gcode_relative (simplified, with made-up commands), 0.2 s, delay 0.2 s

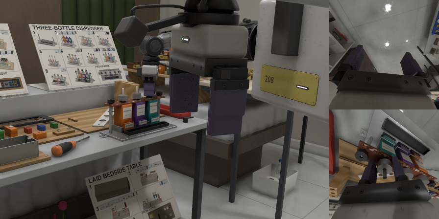R 231 -587 136, 0 0 -100, 43 90 0, 40. L 506 347 294, 0 0 -100, 0 -100 0, 94. Base. Camera 719 740 400, -37 -90 -23, -93 38 4

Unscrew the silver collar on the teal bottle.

T1 G91 G1 X-0.2 Y-0.1 Z0.1 A0.0 B-0.1 C-23.8 S40.0
